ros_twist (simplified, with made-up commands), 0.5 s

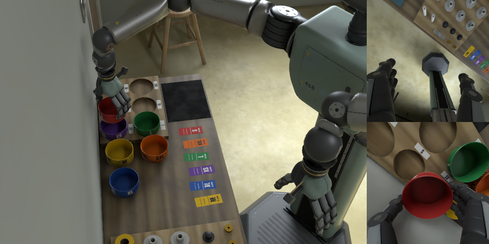R 500 -606 934, 1 1 -100, -29 96 1, 92, tips 0 -56 145, 23 49 147, 0 53 146, -23 49 147. L 448 185 1183, 0 0 -100, 0 -100 0, 126, tips 0 76 145, 23 -74 147, 0 -74 147, -23 -74 147. Base. Camera 1073 473 2172, -43 -51 -74, -76 65 0

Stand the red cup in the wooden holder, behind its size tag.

right_twist: {linear: {x: -0.070, y: -0.123, z: -0.065}, angular: {x: -0.01, y: 0.01, z: 0.00}}
right_gripper: {position: 0.077}
right_thumb: {thumb_x: 0.000, thumb_y: 0.000, thumb_z: 0.000}
right_index: {index_x: 0.000, index_y: 0.000, index_z: 0.000}
right_middle: {middle_x: 0.000, middle_y: 0.000, middle_z: 0.000}
right_ring: {ring_x: 0.000, ring_y: 0.000, ring_z: 0.000}
left_twist: {linear: {x: 0.000, y: 0.000, z: 0.000}, angular: {x: 0.00, y: 0.00, z: 0.00}}
left_gripper: {position: 0.126}
left_thumb: {thumb_x: 0.000, thumb_y: 0.000, thumb_z: 0.000}
left_index: {index_x: 0.000, index_y: 0.000, index_z: 0.000}
left_middle: {middle_x: 0.000, middle_y: 0.000, middle_z: 0.000}
left_ring: {ring_x: 0.000, ring_y: 0.000, ring_z: 0.000}
cmd_vel: {linear: {x: 0.000, y: 0.000}, angular: {z: 0.000}}
